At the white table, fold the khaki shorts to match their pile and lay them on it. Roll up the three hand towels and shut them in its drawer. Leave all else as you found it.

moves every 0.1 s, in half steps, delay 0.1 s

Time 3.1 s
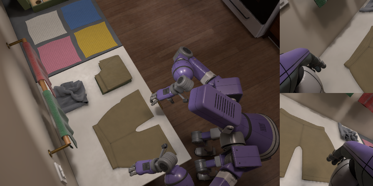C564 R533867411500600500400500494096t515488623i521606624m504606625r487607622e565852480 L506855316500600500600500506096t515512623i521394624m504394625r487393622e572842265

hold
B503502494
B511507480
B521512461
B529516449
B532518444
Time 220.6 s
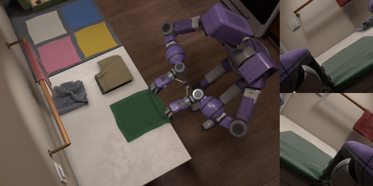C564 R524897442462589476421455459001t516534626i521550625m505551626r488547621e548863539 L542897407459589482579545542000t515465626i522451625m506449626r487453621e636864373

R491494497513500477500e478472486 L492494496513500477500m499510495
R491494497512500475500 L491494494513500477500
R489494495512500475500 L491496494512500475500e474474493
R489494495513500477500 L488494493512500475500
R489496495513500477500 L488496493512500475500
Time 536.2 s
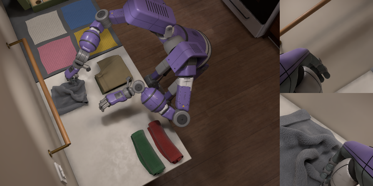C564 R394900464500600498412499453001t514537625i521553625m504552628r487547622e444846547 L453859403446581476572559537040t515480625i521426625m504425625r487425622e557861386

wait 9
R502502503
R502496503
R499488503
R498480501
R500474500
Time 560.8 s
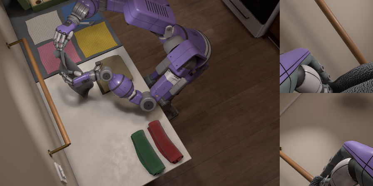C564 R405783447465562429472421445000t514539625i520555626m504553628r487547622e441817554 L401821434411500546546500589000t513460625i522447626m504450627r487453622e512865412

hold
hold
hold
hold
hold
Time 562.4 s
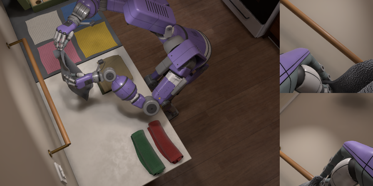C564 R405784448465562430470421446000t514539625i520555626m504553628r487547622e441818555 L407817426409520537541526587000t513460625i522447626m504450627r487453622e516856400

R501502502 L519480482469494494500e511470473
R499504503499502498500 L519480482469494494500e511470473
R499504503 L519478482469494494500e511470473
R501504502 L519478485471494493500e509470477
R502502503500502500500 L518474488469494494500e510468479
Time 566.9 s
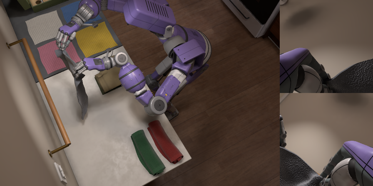C564 R406788451461562431465421449000t514539625i520555626m504553628r487547622e442819558 L425788416417546468541588522000t514460625i522447626m504450627r487453622e521822386

hold
hold
hold
hold
hold
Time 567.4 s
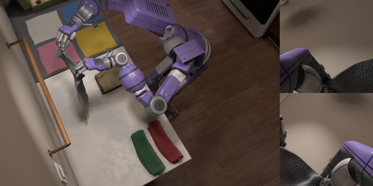C564 R406788451461562431465421449000t514539625i520555626m504553628r487547622e442819558 L425788416417546468541588522000t514460625i522447626m504450627r487453622e521822386

hold
hold
hold
hold
hold
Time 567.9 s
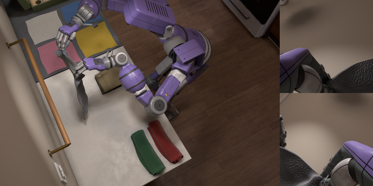C564 R406788451461562431465421449000t514539625i520555626m504553628r487547622e442819558 L425788416417546468541588522000t514460625i522447626m504450627r487453622e521822386

hold
hold
R499496498502496499500 L498496497
R495492496503492498500 L497492492
R493488493505488497500 L496486491
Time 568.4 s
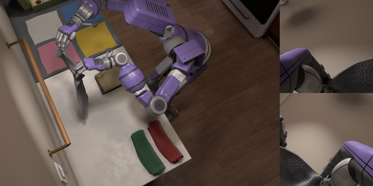C564 R405787450464563431466422447000t514539625i520555626m504553628r487547622e442818558 L424787416417546468541588522000t514460625i522447626m504450627r487453622e521821386

R491482489506484498500 L496484486
R488478489506482498500 L494482484
R486478490507482496500 L495480482e508484494
R489480491507484496500 L494480484
R493484493505486497500 L496484486
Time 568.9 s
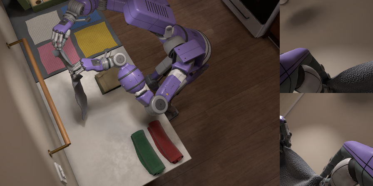C564 R403782447478569431473427437000t515539625i520555626m504552628r487547622e440813551 L423782411417547468541588522000t514460625i522447626m504450627r487453622e522818386

R494488494503490501500 L496488491
R495492496502492499500 L498492494
hold
R500498500
hold
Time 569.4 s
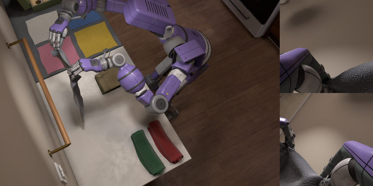C564 R402781447482569430475428435000t515539625i520555626m504552628r487547622e440812548 L422781410417546468541588522000t514460625i522447626m504450627r487453622e522817386

hold
hold
hold
R498500501
hold
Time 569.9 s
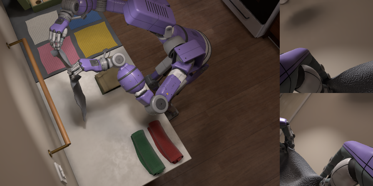C564 R402781447482569430475428435000t515539625i520555626m504552628r487547622e440812548 L422781410417546468541588522000t514460625i522447626m504450627r487453622e522817386

R498500501
hold
hold
hold
B498502500
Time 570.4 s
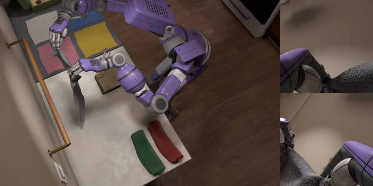C564 R402781447482569430475428435000t515539625i520555626m504552628r487547622e440812548 L422781410417546468541588522000t514460625i522447626m504450627r487453622e522817386

B493507500
B488514500
B483520499
R506498498501500502500 L507498496 B479525499
B476529499
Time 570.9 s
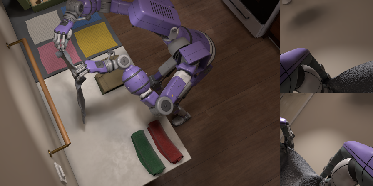C564 R412781443482569430475428435000t515539625i520555626m504552628r487547622e450812544 L432781407417546468541588522000t514460625i522447626m504450627r487453622e531817382

B474532500
B471534500
B470535499
B469536499
B470536499
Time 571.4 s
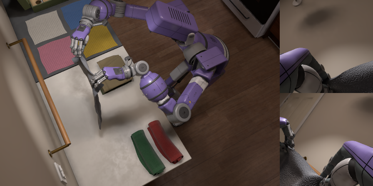C564 R434781435481570431475428435000t515539625i520555626m504552628r487547622e472812535 L454781398417546469541588522000t514460625i522447626m504450627r487453622e553817373

B472534499
B475530499
B478526500
B482522500
B485517499
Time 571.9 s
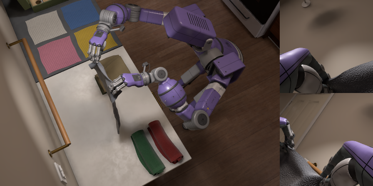C564 R454781426481570431475428435000t515539625i520555626m504552628r487547622e491812528 L474781390417546469541588522000t514460625i522447626m504450627r487453622e572817365

B490511499
R497500502 B495506500
hold
hold
hold
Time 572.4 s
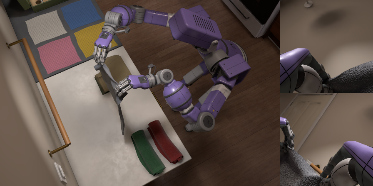C564 R456781425481570431475428435000t515539625i520555626m504552628r487547622e495812526 L476781389417547469541588522000t514460625i522447626m504450627r487453622e576817364

hold
hold
hold
hold
L500500500
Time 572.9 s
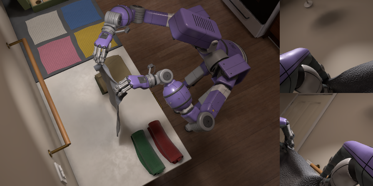C564 R457781425481570431475428435000t515539625i520555626m504552628r487547622e495812526 L476781389417546469541588522000t514460625i522447626m504450627r487453622e576817364

hold
hold
hold
hold
hold
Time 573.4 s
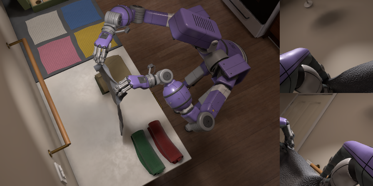C564 R457781425481570431475428435000t515539625i520555626m504552628r487547622e495812526 L476781389417546469541588522000t514460625i522447626m504450627r487453622e576817364

hold
hold
hold
hold
hold
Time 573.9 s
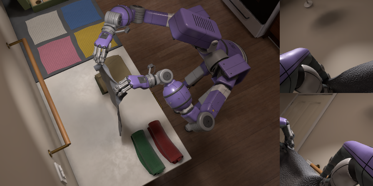C564 R457781425481570431475428435000t515539625i520555626m504552628r487547622e495812526 L476781389417546469541588522000t514460625i522447626m504450627r487453622e576817364

hold
hold
hold
hold
hold
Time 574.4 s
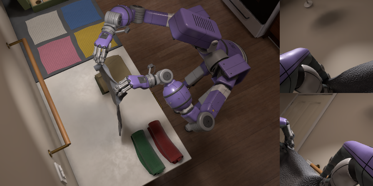C564 R457781425481570431475428435000t515539625i520555626m504552628r487547622e495812526 L476781389417546469541588522000t514460625i522447626m504450627r487453622e576817364

hold
hold
hold
hold
hold
hold
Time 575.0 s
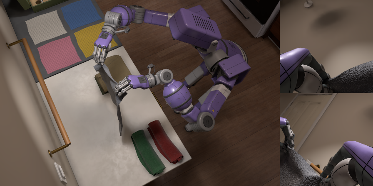C564 R457781425481570431475428435000t515539625i520555626m504552628r487547622e495812526 L476781389417546469541588522000t514460625i522447626m504450627r487453622e576817364

hold
hold
hold
hold
hold
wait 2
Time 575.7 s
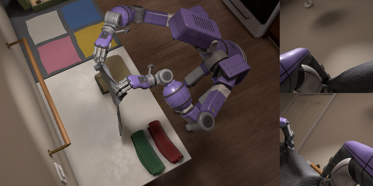C564 R457781425481570431475428435000t515539625i520555626m504552628r487547622e495812526 L476781389417546469541588522000t514460625i522447626m504450627r487453622e576817364

hold
hold
hold
hold
R491502494498502501500 L491502494
R481506486498504501500 L480506485499498498500
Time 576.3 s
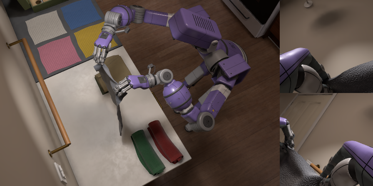C564 R456781425481569431475428435000t515539625i520555626m504552628r487547622e495812526 L476781389417546469541588522000t514460625i522447626m504450627r487453622e575817364

R470510477498506501500 L468510478
R463512470496508501500 L459510472499498498500
R456514467494510502500 L453512469499496498500
R454514468495512503500 L452514467e482500512
R453516469495512503500 L450516469499498498500e482500512
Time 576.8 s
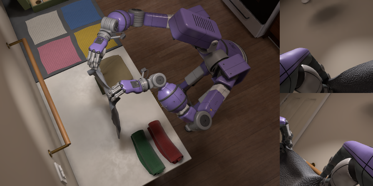C564 R447784418475567430472426439000t514539625i520555626m504552628r487547622e494813518 L466784382419548466542588522000t514460625i522447626m504450627r487453622e571818367

R452516467495512503500 L450516469e477500516
R450518469495514503500 L447518471502500499500e476502518
R449516471493514504500 L448516472
R449520474493516504500 L448518472
R449524474495516503500 L448522472499500498500
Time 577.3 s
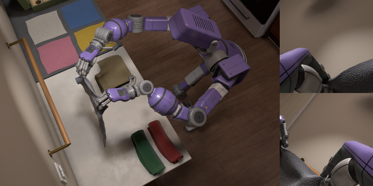C564 R432789409464562431466422447000t514539624i520555626m504553628r487547622e495814507 L451789373420549466543587523000t514460625i522447626m504450627r487453622e565819372

R449522471495516503500 L448520472
R451522470495518503500 L451520473500500500500
R457518476495516503500 L457518476
R466516482496514505500 L465516480502500499500
R475512488498510504500 L475512488
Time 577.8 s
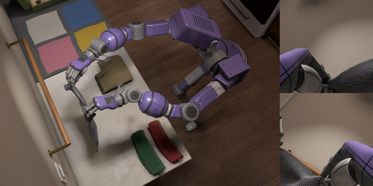C564 R420794403454559433462419455000t514539624i520555626m504553628r487547622e497814496 L439794367420550466544587523000t514460625i522447626m504450627r487453622e557819379

R482508491498508501500 L483508492
R489502495498504501500
hold
hold
hold
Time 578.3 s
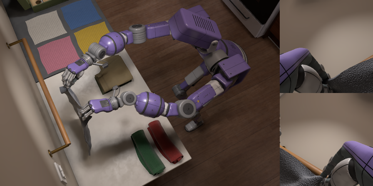C564 R417795401450557435462418458000t514539624i520555626m504553628r487547622e498814493 L436795365420550467545586523000t514460625i522447626m504450627r487453622e556818381

hold
hold
hold
R508512504 L507512503e509504489
R516526509e487520538 L517526508
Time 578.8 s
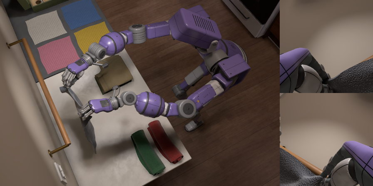C564 R417796402450557435462418458000t514539624i520555626m504553628r487547622e497815494 L436796365420550466544586523000t514460625i522447626m504450627r487453622e556819381

R524542515e486542551 L526540514
R534548518e487558549 L534548518
R541558521e493570550 L539556519
R544560523 L543560522
R546560525500502500500 L544560523
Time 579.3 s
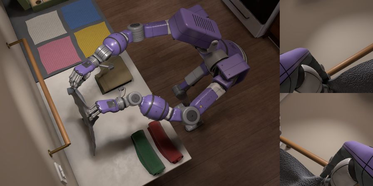C564 R427809406450557435462418458000t514539624i520555626m504553628r487547622e495830507 L446809370420550466544587523000t514460625i522447626m504450627r487453622e564830373

R546560525 L546560525501500497500
R546560525500502500500 L546560525
R546558525500502500500 L544560523501500497500
R546560525500502500500 L544560523e536536485
R544560523500502500500 L543560522501500497500e534530487
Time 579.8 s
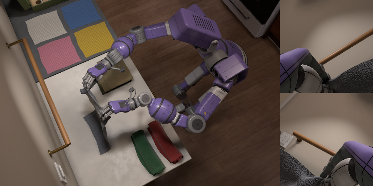C564 R438823412448557436461418459000t514539624i520555626m504553628r487547622e499849517 L457824376421551466546586524000t514460625i522447626m504450627r487453622e574842368

R543564524500504500500 L544562523e534534489
R544562523500504500500 L544562523502500496500e534536494
R543560522500504500500 L543560522e535534495
R543560522500504500500 L543560522e534532497
R543564522502504499500 L543562522
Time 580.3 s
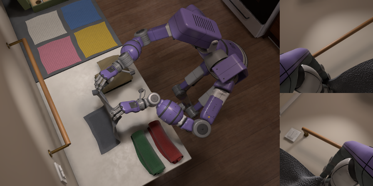C564 R450840419446557438460418460000t514539624i520555626m504553628r487547622e509866524 L469840382422553467547585525000t514460625i522447626m504450627r487453622e583851366

R544562523502504499500 L543560524501500497500
R543558524500504500500 L544558523
R546560525500506500500e550546524 L546562525501500497500
R544558523500506500500 L544560523502500499500
R544560523500506500500 L544558523502500499500e533524502
